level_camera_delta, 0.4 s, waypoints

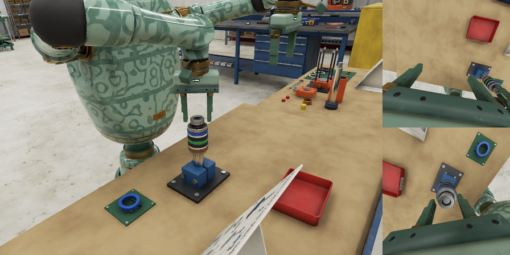R 5 292 633, 0 100 -1, -100 0 5, 52. L 265 178 789, 0 100 0, -64 0 -77, 110. Base. Camera 510, -2 46 89, 100 4 0

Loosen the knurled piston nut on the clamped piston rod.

R500500500500604499500 L500500500 B500500500
